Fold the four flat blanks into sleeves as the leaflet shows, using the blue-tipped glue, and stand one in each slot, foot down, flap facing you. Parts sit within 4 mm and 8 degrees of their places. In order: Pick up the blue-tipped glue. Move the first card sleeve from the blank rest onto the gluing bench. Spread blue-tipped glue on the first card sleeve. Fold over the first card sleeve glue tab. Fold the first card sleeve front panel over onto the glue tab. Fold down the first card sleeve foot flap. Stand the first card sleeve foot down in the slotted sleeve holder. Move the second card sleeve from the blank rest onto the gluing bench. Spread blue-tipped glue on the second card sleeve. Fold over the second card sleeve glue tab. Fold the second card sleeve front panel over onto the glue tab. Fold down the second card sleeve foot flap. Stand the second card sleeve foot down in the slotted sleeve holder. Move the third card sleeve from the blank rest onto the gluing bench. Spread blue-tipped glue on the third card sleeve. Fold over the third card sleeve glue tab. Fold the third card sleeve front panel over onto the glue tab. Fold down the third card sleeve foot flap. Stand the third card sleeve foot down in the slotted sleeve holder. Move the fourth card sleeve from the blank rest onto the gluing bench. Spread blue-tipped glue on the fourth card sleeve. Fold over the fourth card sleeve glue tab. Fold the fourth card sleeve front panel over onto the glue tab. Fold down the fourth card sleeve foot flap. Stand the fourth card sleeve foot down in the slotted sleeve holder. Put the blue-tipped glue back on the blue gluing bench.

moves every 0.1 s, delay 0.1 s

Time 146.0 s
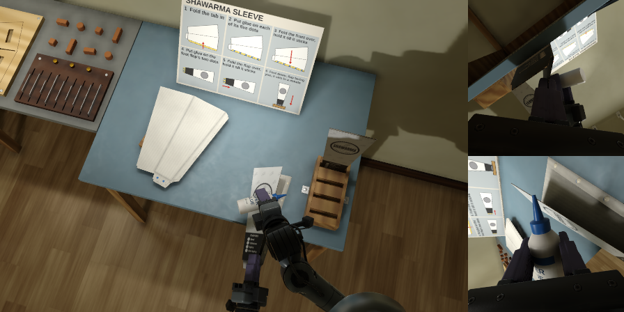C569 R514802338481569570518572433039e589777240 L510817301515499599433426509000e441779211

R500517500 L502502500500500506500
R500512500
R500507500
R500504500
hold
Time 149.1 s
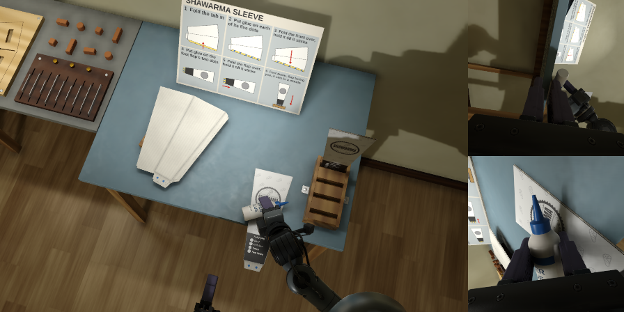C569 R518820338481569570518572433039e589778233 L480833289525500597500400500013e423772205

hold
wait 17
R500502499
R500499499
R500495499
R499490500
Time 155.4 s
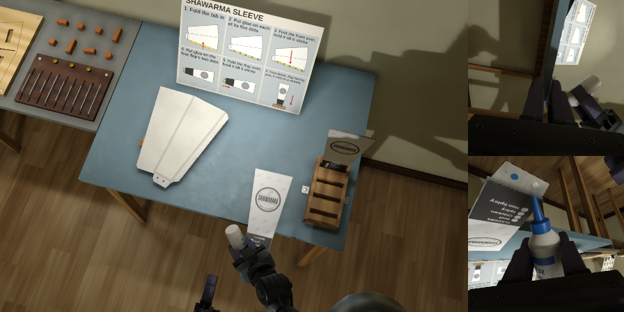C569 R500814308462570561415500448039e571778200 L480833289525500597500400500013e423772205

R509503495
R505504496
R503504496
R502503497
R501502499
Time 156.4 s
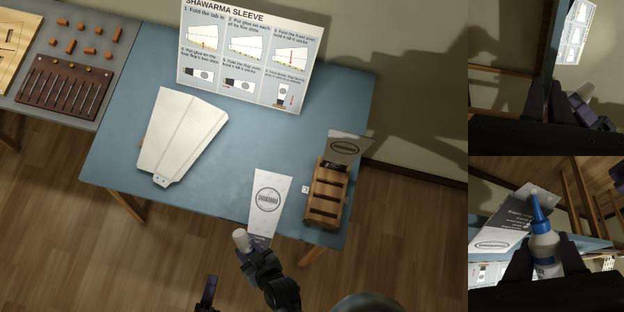C569 R503815306462569561415500448039e573778197 L480833288525500597500400500013e423772205

R491497480
R490498473
R490497475
R494498486
R498500496
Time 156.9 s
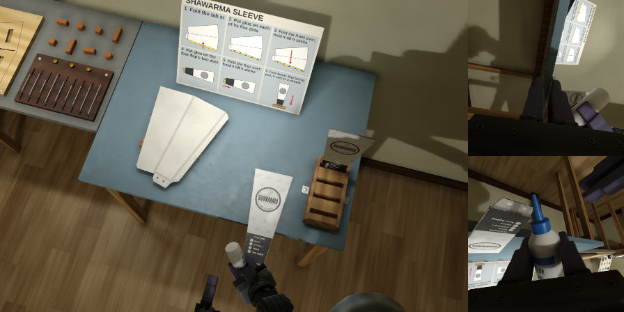C569 R498813295462569561415500448039e573777192 L480833288525500597500400500013e423772205

hold
hold
R504490511501497497500 L500500500500500500507
R508481523503494493500
R512486532508486484500
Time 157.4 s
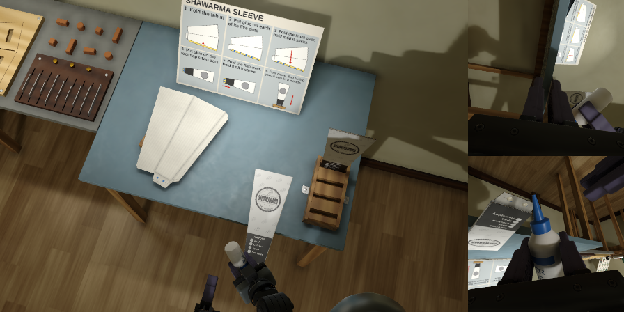C569 R499809300463570561417505444039e574778197 L480833288525500597500400500013e423772205

R515498533511479475500 L503499501
R517504531512477472500 L516500499
R515505529512477472500 L531500499
R516506529512477472500 L538500499
R516506530512477473500 L538499499
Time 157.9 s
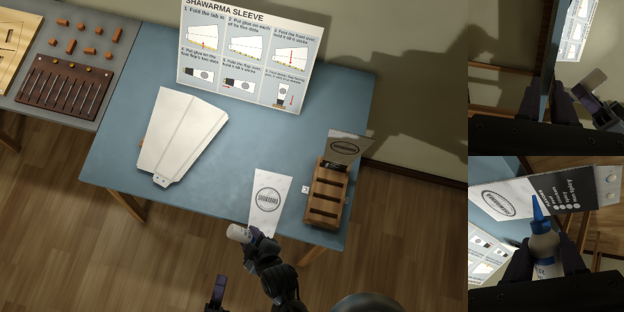C569 R508811317474573564463553424039e587780223 L491833288525500597500400500020e430775205

R515505529512477473500 L537499500e525509504
R513505527512478474500 L535499502e525508506
R511509522509483480500 L528499510e521506508
R508513515506488486500 L519498517e515504510
R502514506503494493500 L508498513e507503508
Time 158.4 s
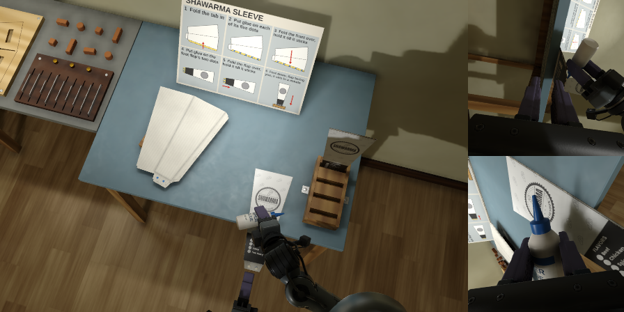C569 R514816330481570569517572432039e596776239 L508832292525500597500400500020e442779208

R500513501 L502499504500500500500
R499511498 L499497499
R500508499 L499493499
L500492501
R500504500 L500492501
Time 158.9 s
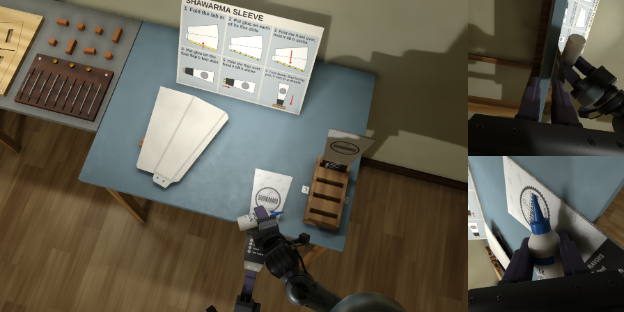C569 R514820330481569569518572433039e596776239 L508830293525500597500400500020e441778209

L501491502
L501492504
L501493506
L502493508
L502496510
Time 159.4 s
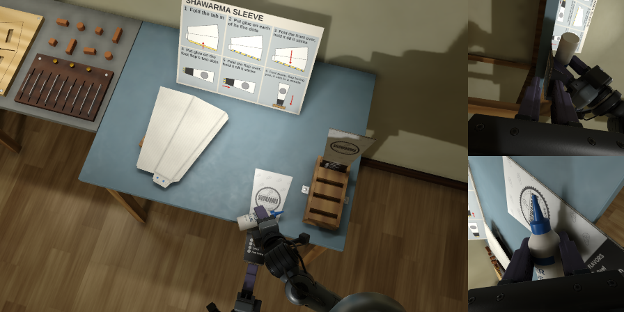C569 R514820330481569569518572433039e596776239 L509826295525500597500400500020e439778210

L503498511
L503499511
L502500510
L501500506
L500500502
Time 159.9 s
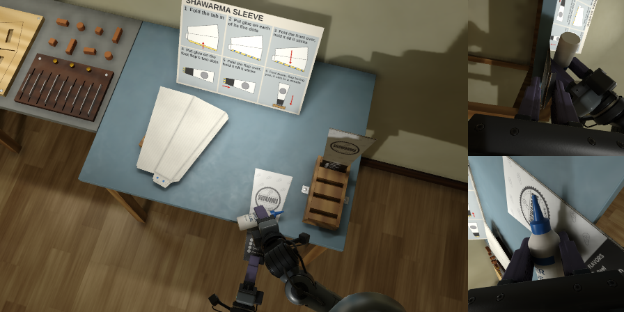C569 R514820330481569569518572433039e596776239 L510825301525500597500400500020e440778213

hold
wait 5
L500500499500500500480
hold
hold
hold
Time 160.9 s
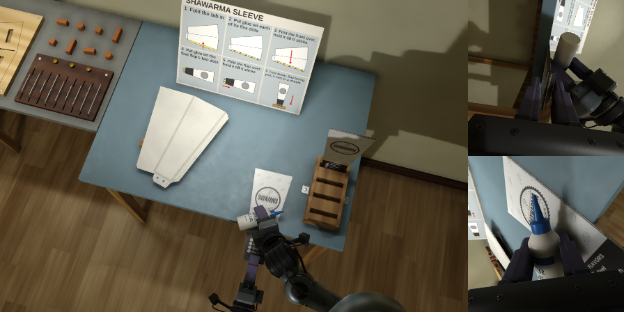C569 R514820331481569569518572433039e596776239 L510825301525500597500400500016e440778213

hold
L500500499
R501499499
R501490499
R504481498
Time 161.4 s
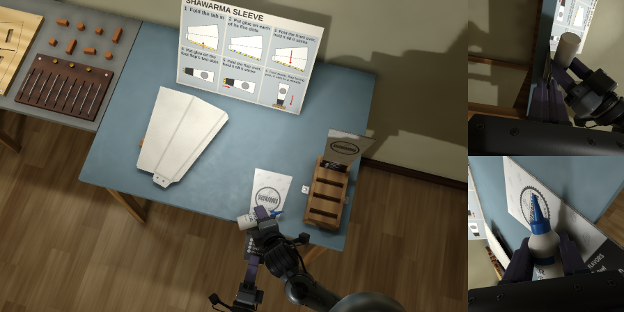C569 R514819330481569569519572433039e596776239 L511825301525500597500400500004e440778213

R509478496501501501500
R520480491502504501500
R533483484503507501500e527496492
R541485480503508501500
R543487478503508501500
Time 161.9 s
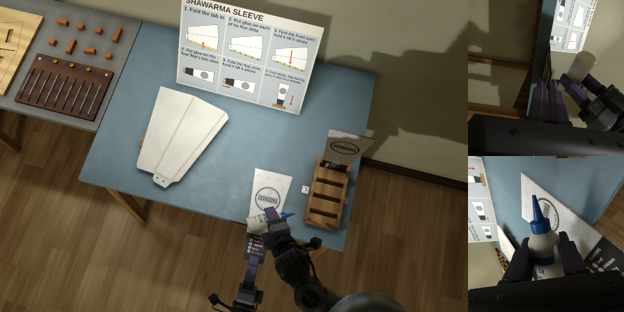C569 R523809326484567572514574434039e605775238 L510825301525500597500400500004e440778213

R544488479503509501500
R545488479502509501500
R545490479502508501500
R546492479502508500500
R547492480502508500500
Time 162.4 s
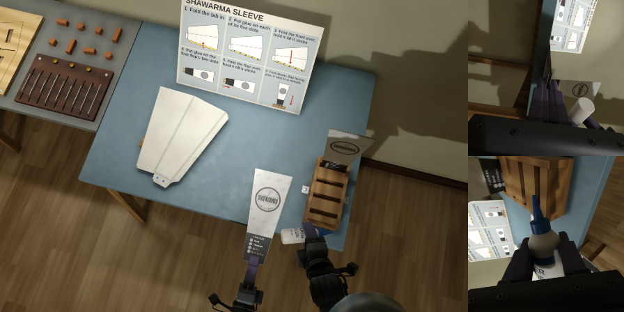C569 R550802313494564577502577436039e626768229 L510825301525500597500400500004e440778213

R547493481502508499500
R548494484502507498500
R549495486502507498500
R551496489501507496500
R551496492501507495500
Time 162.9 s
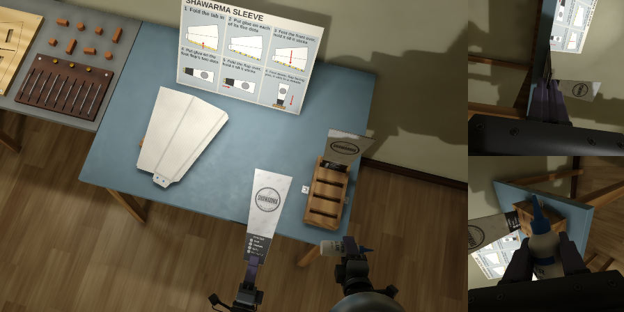C569 R576798303506561579495579439039e643756219 L510825301525500597500400500004e440778213

R551496496501506494500e529468497
R551496501501505492500e528466501
R551495506501503491500
R550495510500502489500
R549494515499500488500
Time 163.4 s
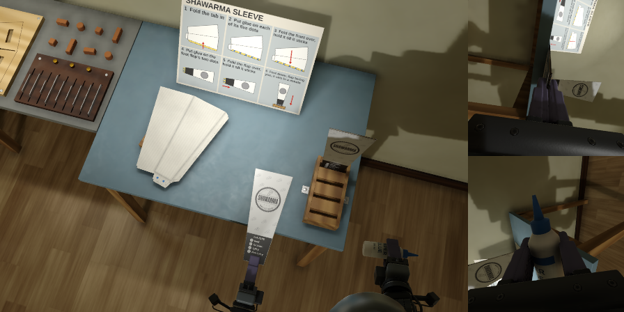C569 R604796304522557579502581441039e657737219 L510825301525500597500400500004e440778213

R546492521499499487500
R535493517499498490500
R515496508
R502500501500500499500
hold
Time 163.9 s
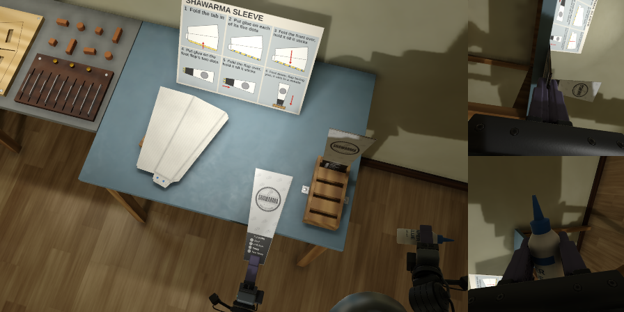C569 R622793311530554579516578440039e663725221 L511825301525500597500400500004e440778213

hold
hold
hold
hold
hold
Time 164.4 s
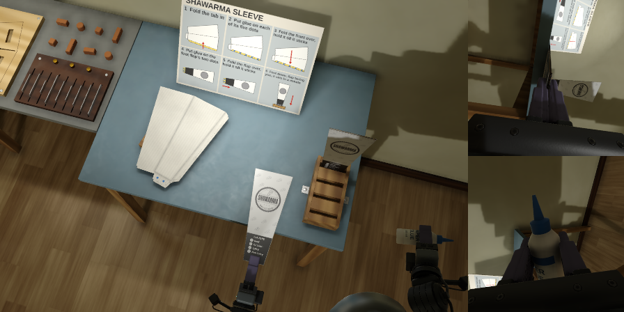C569 R621793311530554578516578440039e663725221 L510825301525500597500400500004e440778213

L500500501
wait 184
L500500500500500500540
L500500500500500500540
L500500500500500500540
L500500500500500500540
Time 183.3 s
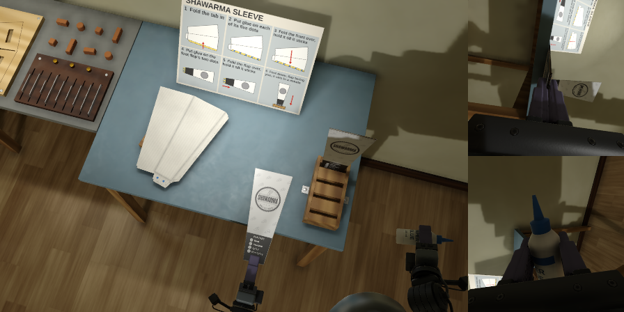C569 R621793311530554578516578440039e663725221 L510825301525500597500400500006e440778213

L500500500500500500540
L500500500500500500532
hold
hold
hold
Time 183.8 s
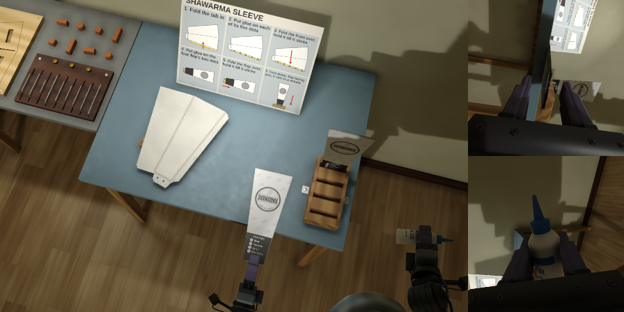C569 R621793311530554578516578440039e663725221 L510825301525500597500400500046e440778213

hold
hold
hold
L498499493499502501500
L492497480498504501500
L486496480496511503500
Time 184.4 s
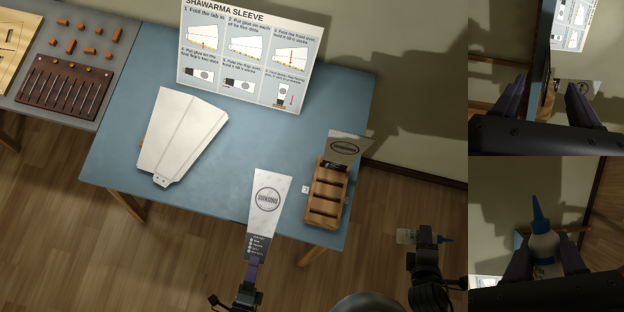C569 R622793311530554579516578440039e663725221 L509824297528502596501400501060e435777212

L483495493493520506500
L480493506491525508500
L481492509490526509500
R501499500 L485494508491527508500
L489495508492528507500
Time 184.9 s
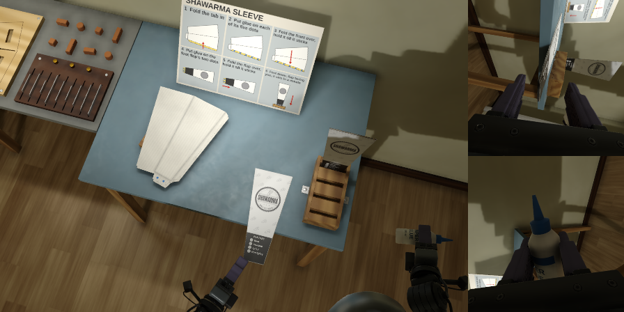C569 R621793311530554579516578440039e663725221 L500821297564522574518403513060e403757224

L492495511493528507500
L496496513494528507500e484466537
L500497515495529506500
L504497517496530505500
L507497519497531505500
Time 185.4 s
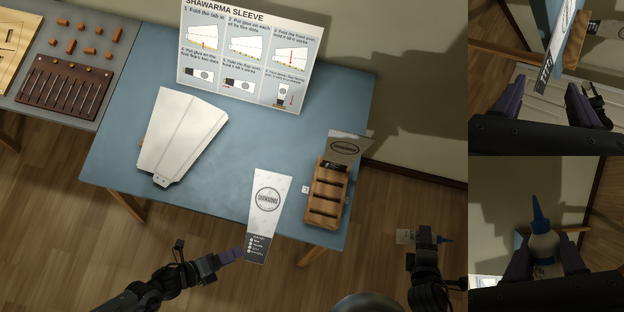C569 R621793311530554578516578440039e663725221 L498820303587536535535407509060e395743240

L509497521498531504500
L510498521498531503500
L510498521498530503500
L508497518498523503500
L504497510499511502500
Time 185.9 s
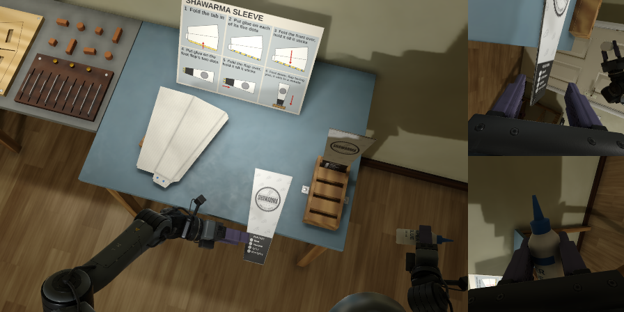C569 R622793311530554578516578440039e663725221 L502819313589541483540409491060e411736268

hold
hold
hold
hold
hold
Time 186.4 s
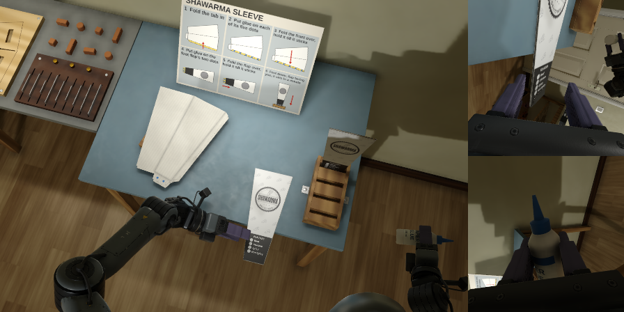C569 R622793311530554579516578440039e663725221 L503818315588542478541409490060e417734274

L501499501
R500500500 L501499502
hold
hold
hold
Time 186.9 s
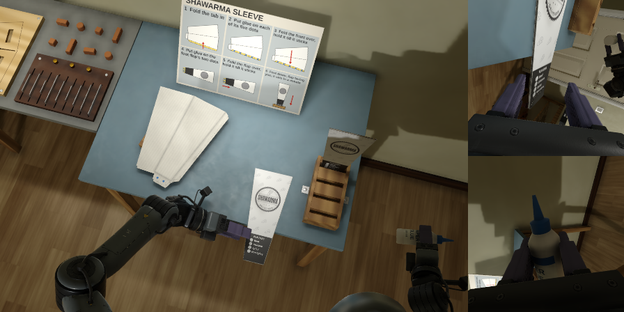C569 R622793311530554578516578440039e663725221 L503818315588542478541409490060e417734274

L509504497498501493500
L517506494497501487500
L519506493497500488500
L514504495498500492500
L507502498
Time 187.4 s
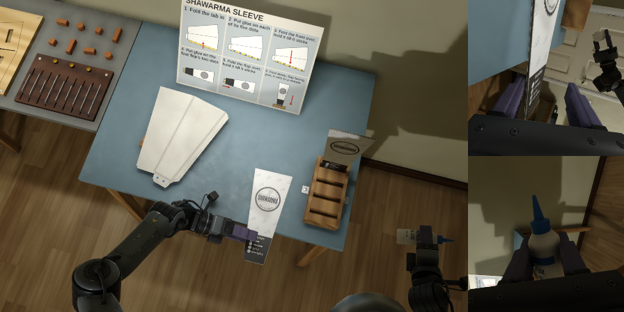C569 R622793311530554578516578440039e663725221 L510820313593528476527404493060e423740274

hold
hold
hold
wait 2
L499501500
L499501499
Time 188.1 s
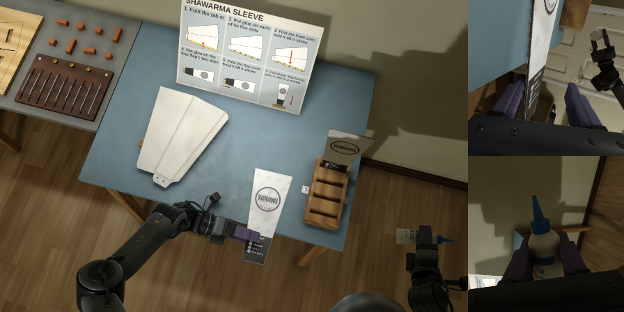C569 R622793311530554578516578440039e663725221 L511820313593526476525403493060e425742274

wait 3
L500500500500500500460
L500500500500500500460
L500500500500500500460
hold
L500500500500500500460
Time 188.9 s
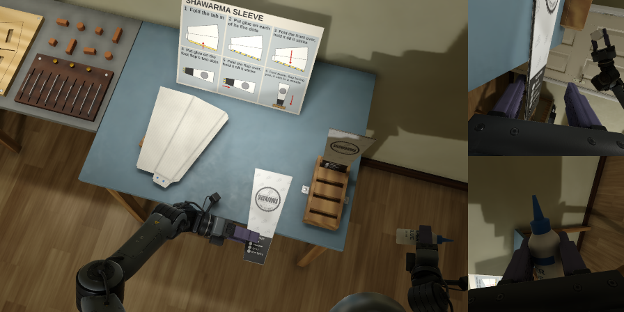C569 R622793311530554578516578440039e663725221 L510821312593526476525403493044e425742273

L500500500500500500463
hold
hold
hold
hold
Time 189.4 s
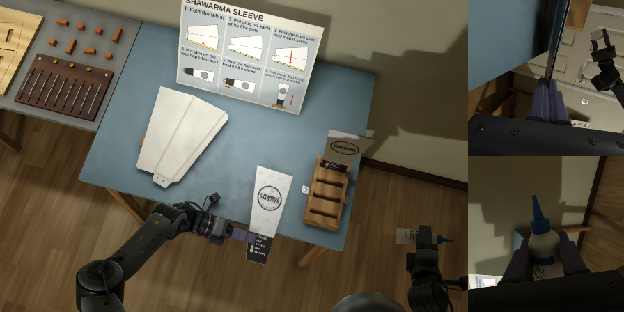C569 R622793311530554578516578440039e663725221 L510821312593526476525403493002e425742273

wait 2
L500493505511498499500
L501486511522496498500
L500483512525495498500
L500483512525495498500
L501483512525495498500
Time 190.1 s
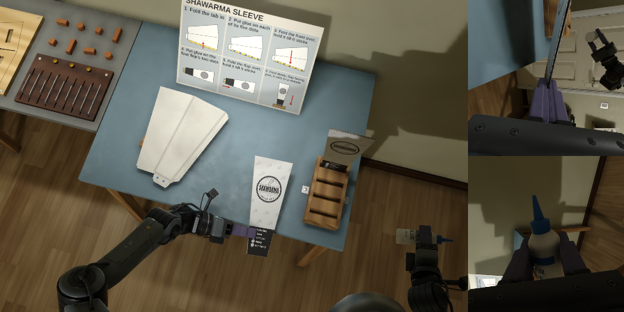C569 R621793311530554579516578440039e663725221 L510814317595530492524411461002e415739269

L501483512525496498500
L501482512526496498500
L501482512526495498500
L501482511525495498500
L501482511525495498500
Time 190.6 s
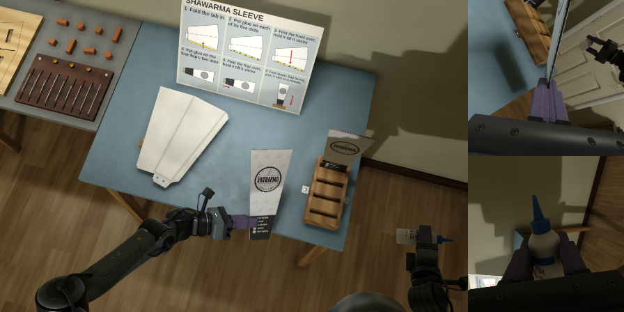C569 R622793311530554578516578440039e663725221 L511804324596525514527439426002e407737264

L501481512525495498500
L500481511525496498500
L500481511525496498500e498500498
L500481511525495498500
L501480511526495498500
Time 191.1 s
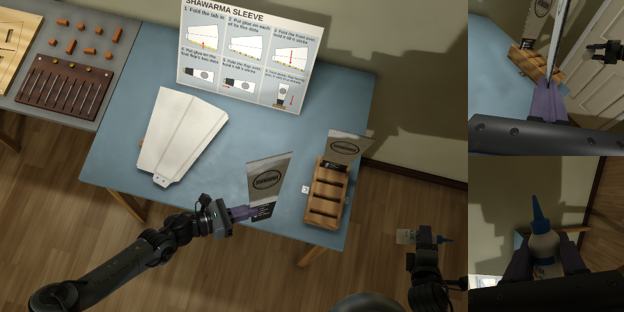C569 R622793311530554578516578440039e663725221 L511795329595513529532475409002e405737261

L501482510524496498500
L500489506514497499500
L500496502
hold
hold
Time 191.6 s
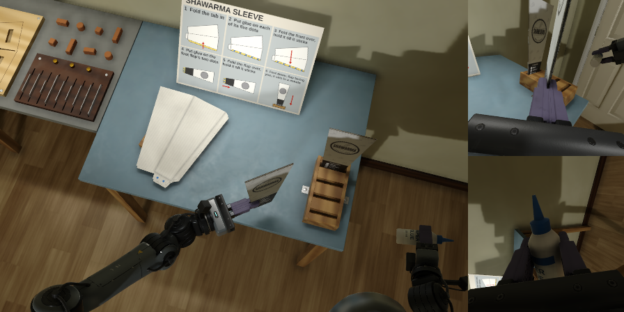C569 R622793311530554578516578440039e663725221 L511788333593502537537500407002e406739261

B500501499
B502506493
B506514482
B511525469
B515535458
B519543447
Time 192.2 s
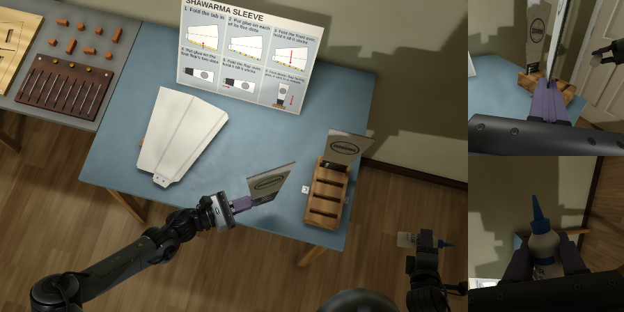C569 R621793307536554576512578439039e654725213 L513789336595502530530500405002e401739275

B523549438
B526554432
B527557428
B528558426
B528558427
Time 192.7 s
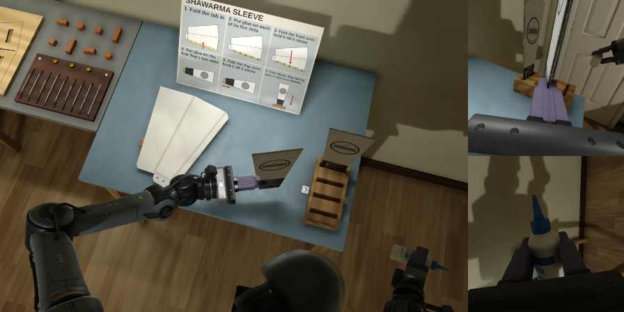C569 R615793293553554565496578438039e622725193 L518788349600502505505500400002e395739319

B526555430
B524551434
B522546441
B518539451
B513531462
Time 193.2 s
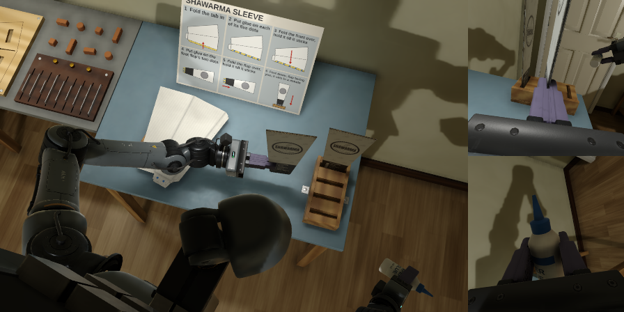C569 R607793283567554551482578441039e595725184 L525788359598502482482500402002e398739354

B509521473
B505511486
hold
hold
hold
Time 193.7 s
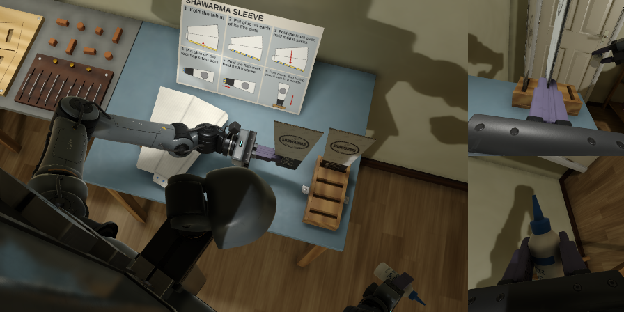C569 R604793279571554545477578443039e583725182 L529788363596502474474500404002e401739368

hold
hold
hold
hold
L517504495
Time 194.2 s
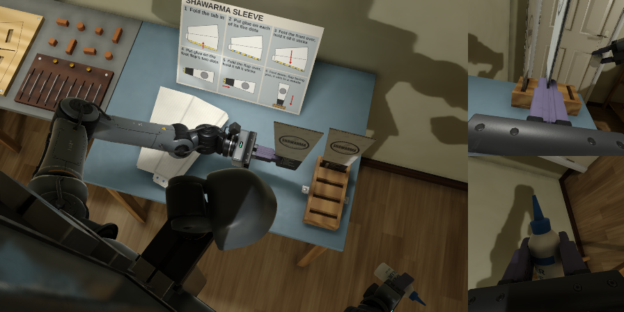C569 R604793279571554545477578442039e583725182 L529788362596502474474500404002e401739368

L534508491
L546508487500501499500
L549506486
L547505487
L542505489
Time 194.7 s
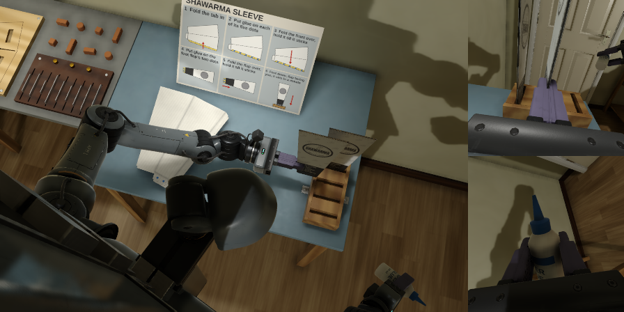C569 R604793279571554545477578442039e583725182 L550792357596501472472500404002e422747364

L531507492
L519509494
L508507497
hold
hold
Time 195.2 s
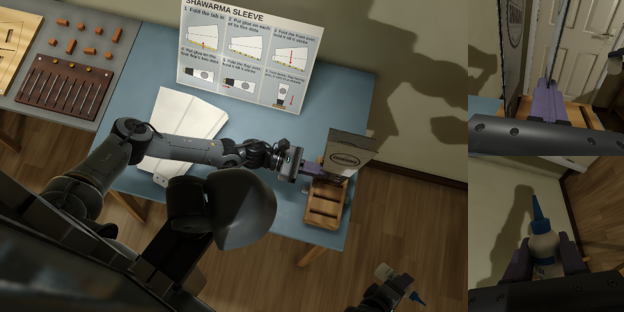C569 R604793279571554545477578442039e583725182 L562795353596501473473500404002e432750360

hold
L500504500
L500510501
L500513501501499500500
L500514500
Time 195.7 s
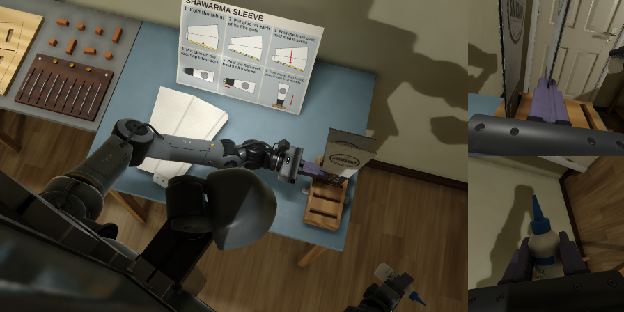C569 R604793279571554545477578442039e583725182 L562797354596501473473500404002e433751359

L500516500
L500517501
L500513501501500500500
L500508500
L500506501
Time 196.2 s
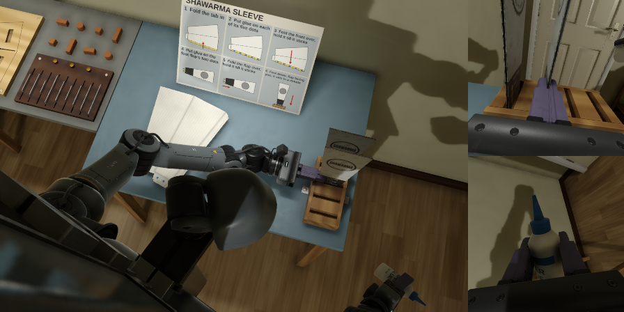C569 R604793279571554545477578442039e583725182 L562805354596501473473501404002e436754355

L500504501
L501502501
hold
hold
L500500500
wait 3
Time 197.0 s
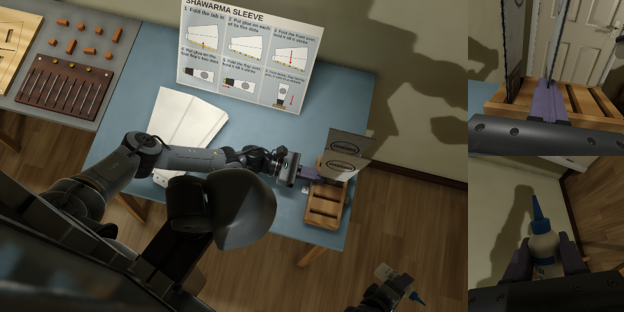C569 R604793279571554545477578442039e583725182 L562807354596502473473501404002e437755354

L501500500500500500510
L501500500500500500506
hold
hold
hold
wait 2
